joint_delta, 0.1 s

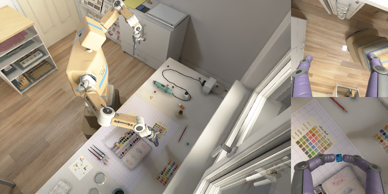R joints 118 60 -137 68 -44 20 -174, 517 -548 84, 42 8 -91, 18 -98 -1, 13, tips 0 -16 130, 0 14 131. L joints 132 40 -112 112 -83 28 -132, 369 291 192, 0 0 -100, -34 -94 0, 126, tips 0 75 146, 0 -74 147. Torso joints 396. Base. Camera 389 -1042 1406, 3 55 -84, 100 -2 2

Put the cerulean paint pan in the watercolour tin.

R499498500498500500501498t500501500i500498499 L500501500499501499499500 B491509453
